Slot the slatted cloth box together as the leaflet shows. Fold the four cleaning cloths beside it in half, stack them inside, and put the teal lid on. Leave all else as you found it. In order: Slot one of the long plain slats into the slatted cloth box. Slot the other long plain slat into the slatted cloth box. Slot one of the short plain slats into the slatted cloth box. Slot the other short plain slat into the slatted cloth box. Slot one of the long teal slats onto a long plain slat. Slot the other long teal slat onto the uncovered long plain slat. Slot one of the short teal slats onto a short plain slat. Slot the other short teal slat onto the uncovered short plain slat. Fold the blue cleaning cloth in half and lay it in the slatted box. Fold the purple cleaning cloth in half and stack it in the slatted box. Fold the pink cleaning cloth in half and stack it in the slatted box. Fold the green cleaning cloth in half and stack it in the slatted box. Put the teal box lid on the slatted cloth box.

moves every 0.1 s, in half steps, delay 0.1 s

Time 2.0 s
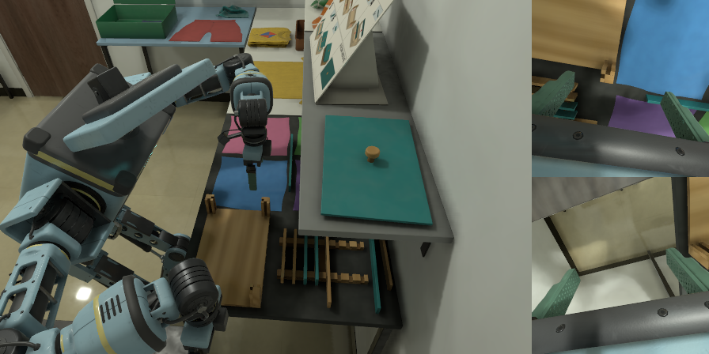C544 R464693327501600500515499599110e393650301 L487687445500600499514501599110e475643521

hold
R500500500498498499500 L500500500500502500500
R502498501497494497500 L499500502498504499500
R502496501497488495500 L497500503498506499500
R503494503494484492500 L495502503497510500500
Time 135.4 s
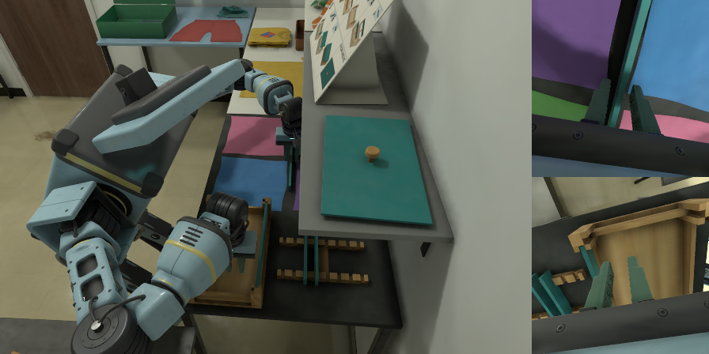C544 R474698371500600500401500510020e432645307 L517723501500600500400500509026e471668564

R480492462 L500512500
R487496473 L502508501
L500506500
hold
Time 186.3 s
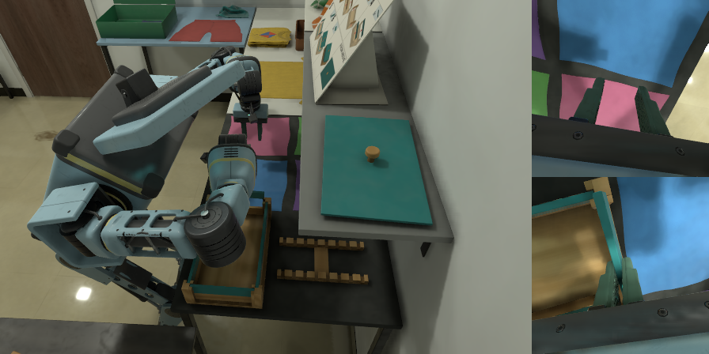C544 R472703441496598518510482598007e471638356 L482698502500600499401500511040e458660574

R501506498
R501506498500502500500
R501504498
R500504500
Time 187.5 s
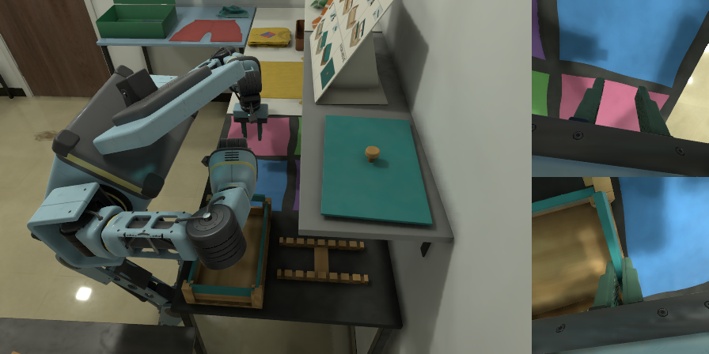C544 R472705441496598518511482598007e471640355 L482698502500600499401500511040e458660574

R500500497
R500500497500502500500
hold
hold
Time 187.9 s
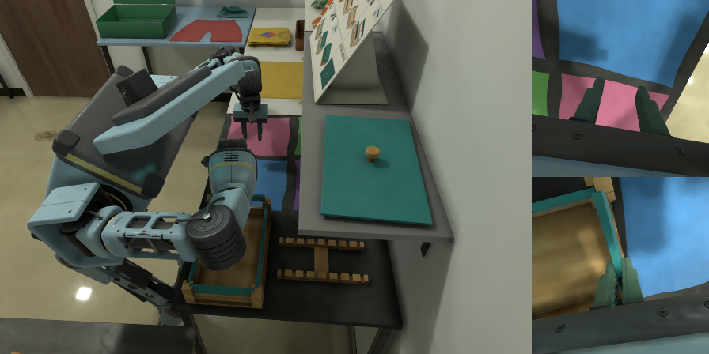C544 R472705441496598519511482598007e471640355 L482698502500600499401500511040e458660574

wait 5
R501500498
hold
hold
hold
R504500498
hold
hold
R500500500500500500500
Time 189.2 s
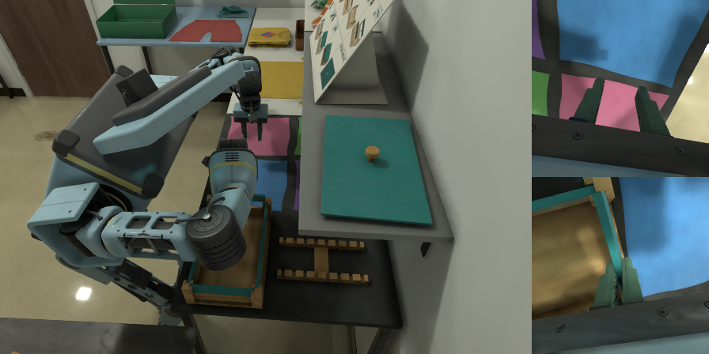C544 R473705441496598519511482598007e471640355 L482698502500600499401500511040e458660574

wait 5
R501500498498502499500
R500502500
R500502500498502499500
R498504499500502497500
hold
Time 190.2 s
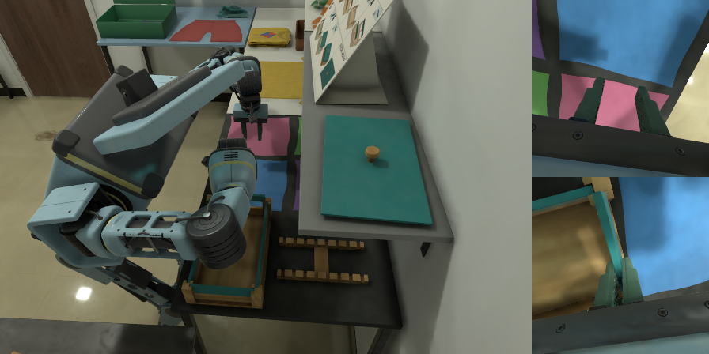C544 R473706441498598518512482598007e471640356 L482698502500600499401500511040e458660574

R501504498500500497500
R501504498498500496500
R500504500498502496500
hold
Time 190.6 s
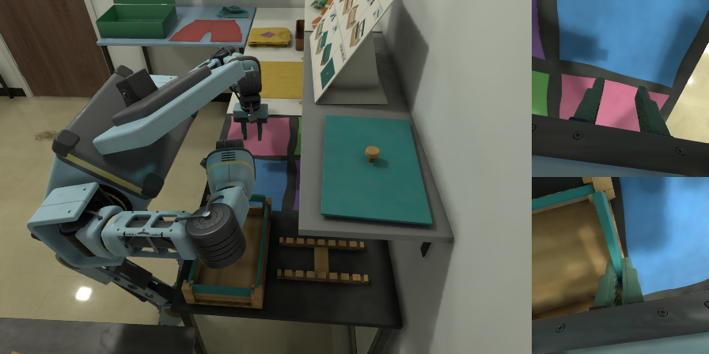C544 R473707441501598518511482598007e471639356 L482698502500600499401500511040e458660574

hold
R500500497500500500500
hold
hold
R500500497498500499500
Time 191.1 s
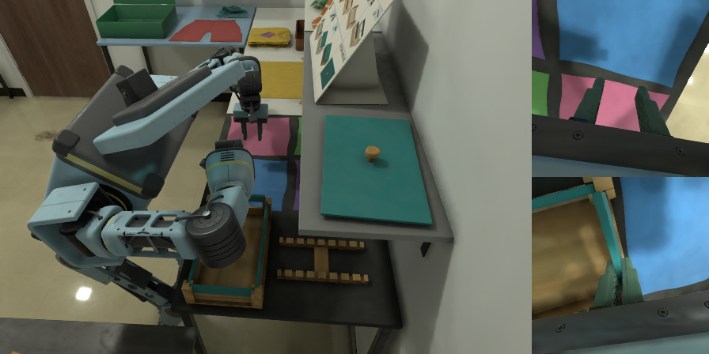C544 R473707441501598518510482598007e471639356 L482698502500600499401500511040e458660574

hold
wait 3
R500502497
R500502497497500500500
R500502497494500500500
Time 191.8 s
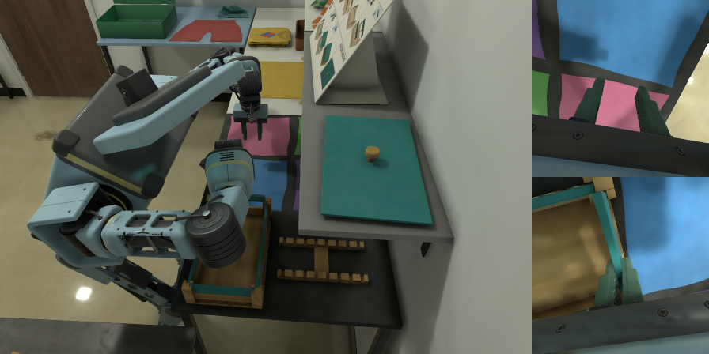C544 R473707441502598518510482598007e471639356 L482698502500600499401500511040e458660574

R500504497492500501500
R498504499492500501500
R498504499494500500500
R498504499494500500500
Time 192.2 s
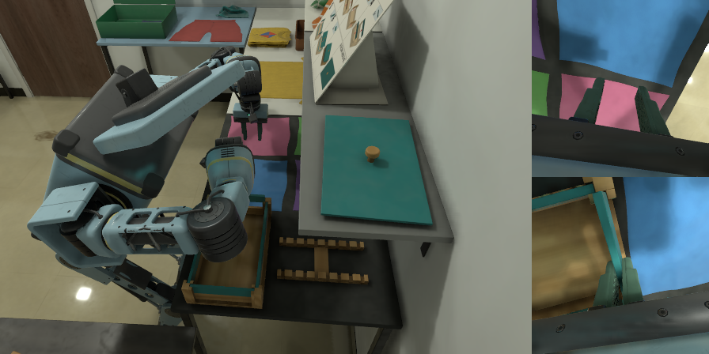C544 R472707441501599513510487599007e471638358 L482698502500600499401500511040e458660574

R500504497492500501500
R500504497492500501500
R501506498493500502500
R500506500493500502500
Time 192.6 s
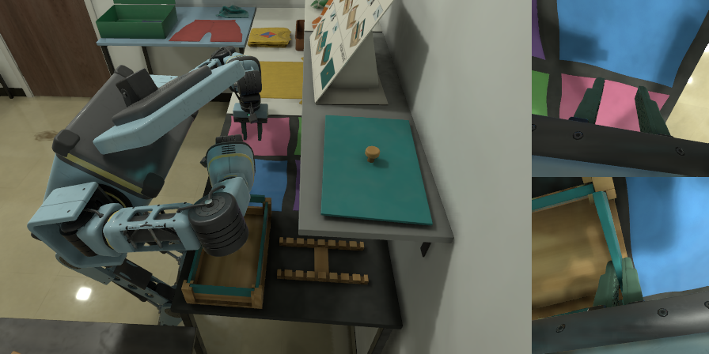C544 R472708441501600508510492599007e472638361 L482698502500600499401500511040e458660574

R498504499492500501500
R500504500492500501500
R500504500492500501500
R500504500494500500500
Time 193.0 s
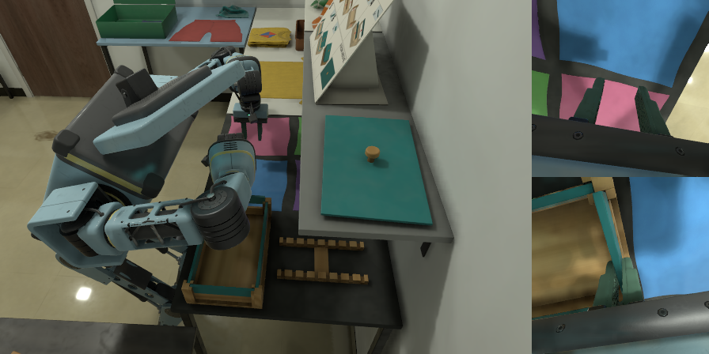C544 R472709441500600502510498599007e473637365 L482698502500600499401500511040e458660574

R500502500497500500500
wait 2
R500500500
R500504500
R500510500
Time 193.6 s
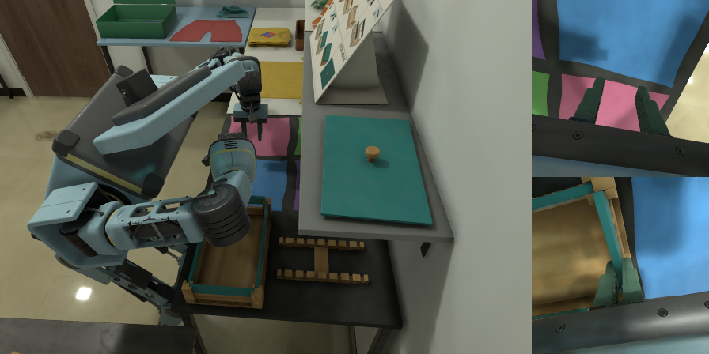C544 R472709441500600500510500599007e473637366 L482698502500600499401500511040e458660574

R500510500
R500510500
R500510500
R500510500
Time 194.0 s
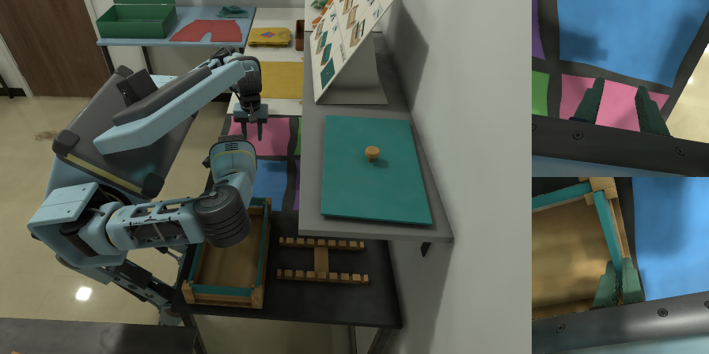C544 R472711441500600500510500599007e473638367 L482698502500600499401500511040e458660574

R500508500
R500508500
R500508500
R500506500
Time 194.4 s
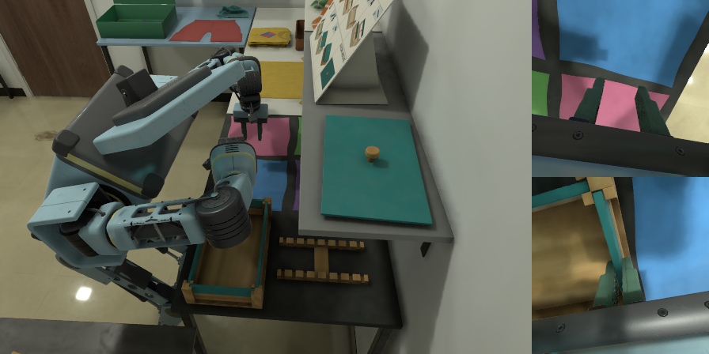C544 R472714441500600500510500599007e474640367 L482698502500600499401500511040e458660574

R500504500
R500506500
R500508500
R500500500
hold
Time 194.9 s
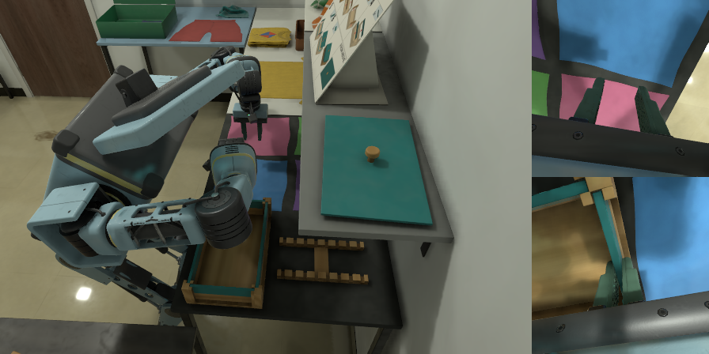C544 R472714441500600500510500599007e474640367 L482698502500600499401500511040e458660574

hold
hold
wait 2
R500500500500500500513
hold
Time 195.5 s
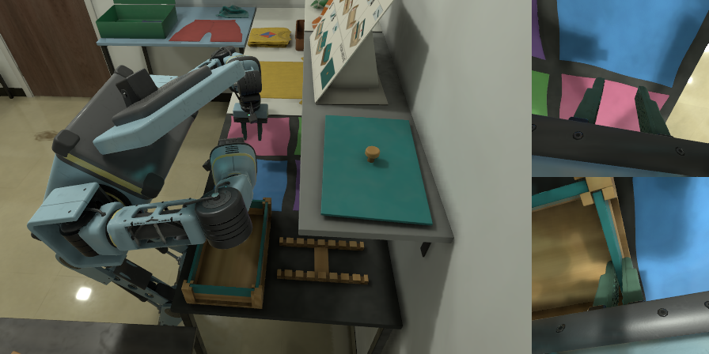C544 R472714441500600500510500599007e474640367 L482698502500600499401500511040e458660574

hold
hold
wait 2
R500482500
R500464500
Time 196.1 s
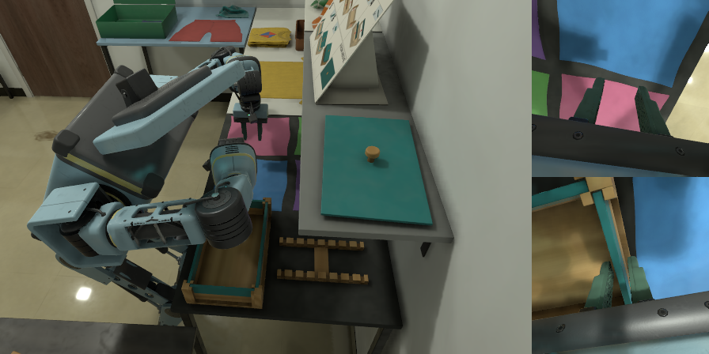C544 R472714441500600500510500599020e474640367 L482698502500600499401500511040e458660574

R498458499
R500458500500498500503
R508468497500486500500
R515478495500474500503
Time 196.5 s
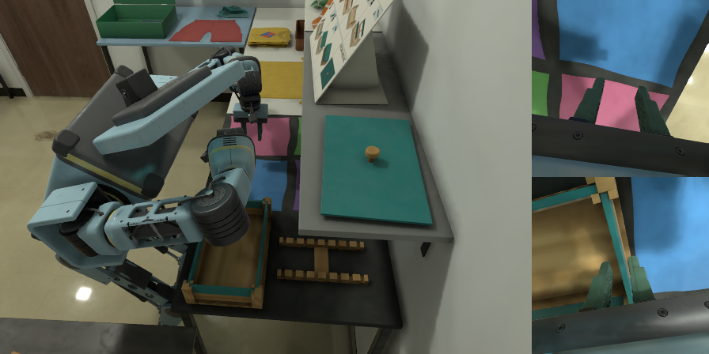C544 R473704441500600500508500600023e472636366 L482698502500600499401500511040e458660574

R519482493499466502500
R519482493499464502503
R519484493500466500500e498498493
R518484495500470500500e498498496
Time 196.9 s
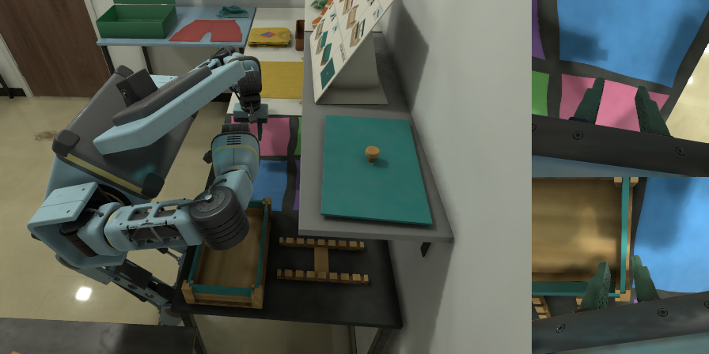C544 R477700439500600500483500598028e472636364 L482698502500600499401500511040e458660574

R511490496500482500500e498498496
hold
R500500500500498500500
hold
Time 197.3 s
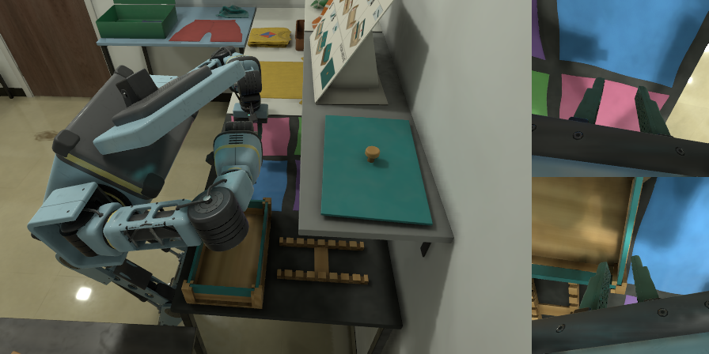C544 R479699438500600500471500596028e472636363 L482698502500600499401500511040e458660574

hold
hold
B495505500
B487513500
B479521500
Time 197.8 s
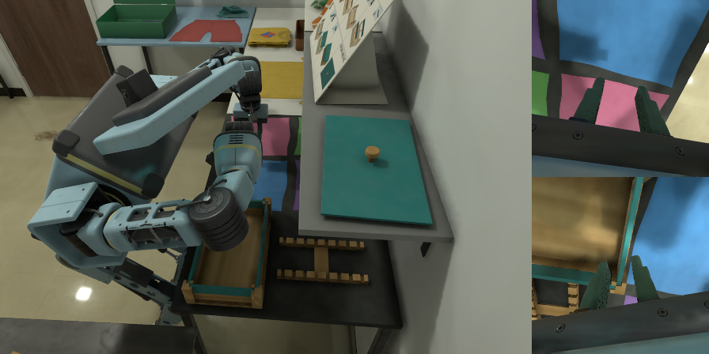C544 R478699439500600500471500596028e471636364 L482698503500600499401500511040e458660575

B474526500
B472527500
B474526500
R501500498 B479521500
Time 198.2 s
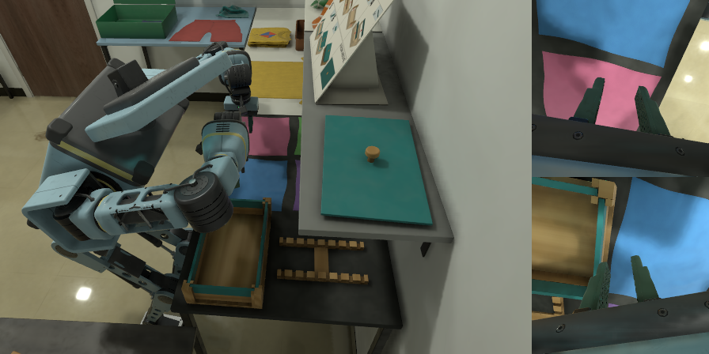C544 R469699451500600500471500596028e462636376 L473698515500600499401500510040e449660587

B487513500
hold
hold
hold
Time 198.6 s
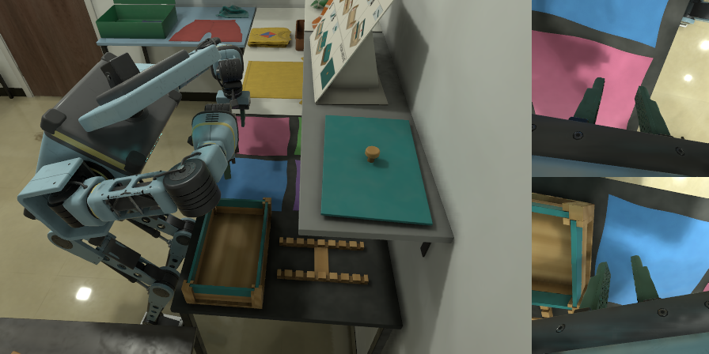C544 R463699459500600500471500596028e457636383 L467698523500600499401500510040e443660594

hold
hold
hold
hold
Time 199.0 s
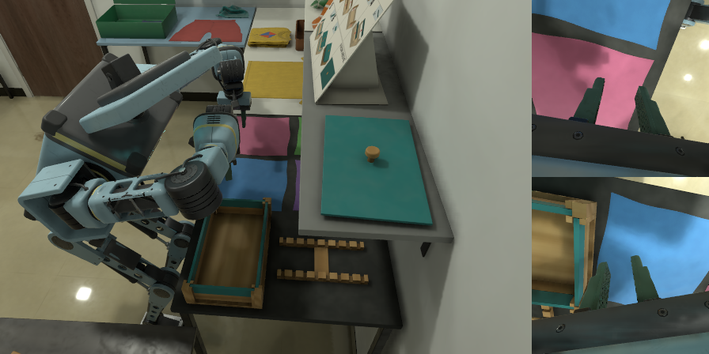C544 R464699458500600500471500596028e457636383 L468698522500600499401500511040e444660594

R503500500500496500500 L503502497
R504500498500490500500 L504504495
R507502498500482500500 L508504491
R508502497500478500503 L511506488
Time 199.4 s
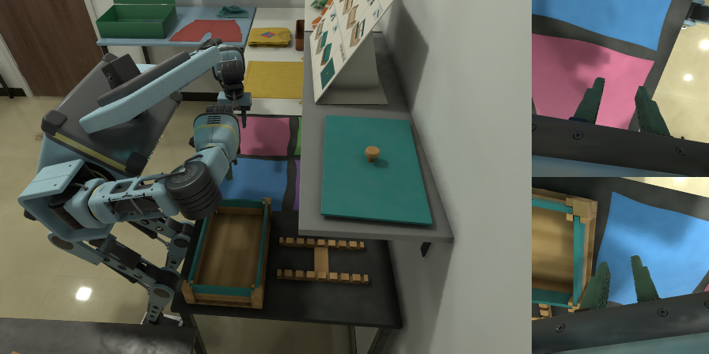C544 R464699458500600500468500595028e457636383 L468698521500600499401500511040e444660593

R511502496500472500500 L513508485
R511502496500468500500 L514508483
R511502496500468500500 L514510483500502500500
R511502496500468500500 L514510483
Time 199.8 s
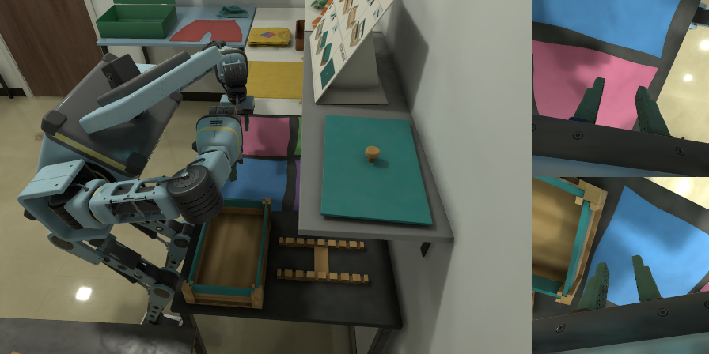C544 R467699457500600500449500586031e458639382 L471700518500600499401500511040e448661591

R511502496500468500500 L514508483
R512502495500468500504e500502497 L514508483
R512504495500468500500 L514510483
R511502496500468500500 L514510483
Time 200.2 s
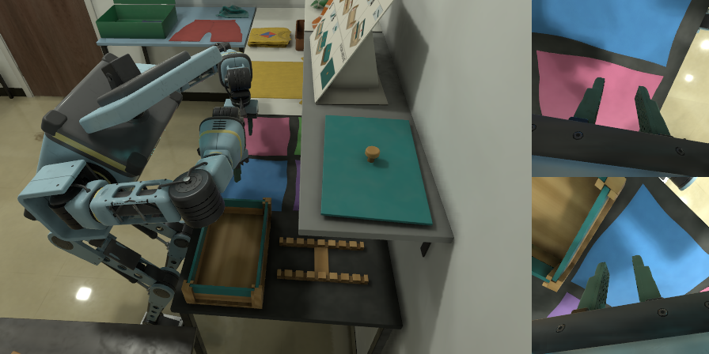C544 R469700456500600500429500571034e458641381 L474702515500600499401500511040e452662588

R511502496500468500500 L516508485
R513502498500468500500 L514508483
R513502498500468500500 L514510483501502498500
R511502496500468500504 L514510483
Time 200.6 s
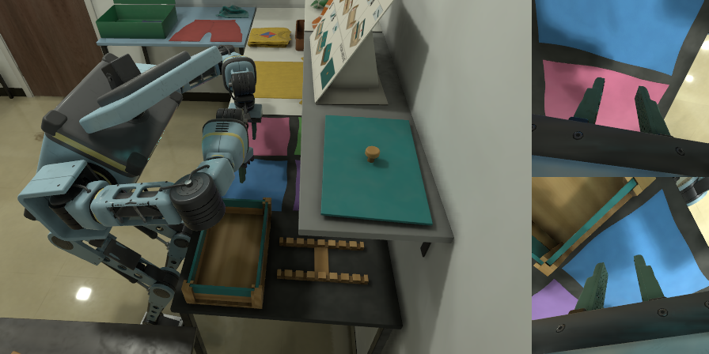C544 R472700456500600500414500551035e459643381 L477704511500600499401500511040e456663584

R512504495500468500500 L514508483
R512504495500468500500 L514508483
R511502496500472500500e500502497 L513508485
R508500497500476500500e500500500 L513506488
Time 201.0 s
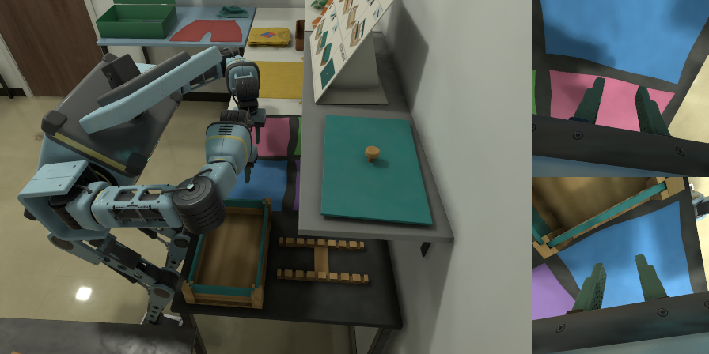C544 R475701454500600500404500528039e459645380 L481706507500600500401500512040e459664581

R506500500500482500500 L509504489
R504502498500488500500 L505504494
R503502500500492500500 L503502497
hold
